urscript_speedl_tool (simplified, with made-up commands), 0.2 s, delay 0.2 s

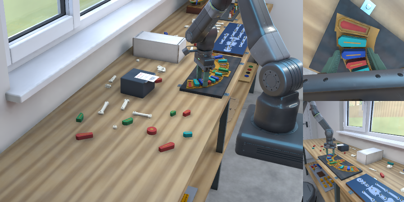R 253 798 1726, 1 100 0, -30 0 96, 60. Base. Camera 833, 2 47 88, 100 -3 0

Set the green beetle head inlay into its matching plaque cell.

speedl(in_tool([0.014, -0.015, -0.095, -0.03, 0.01, 0.04]), a=5)
rq_move(116)
set_base([0.000, 0.000, 0.00])
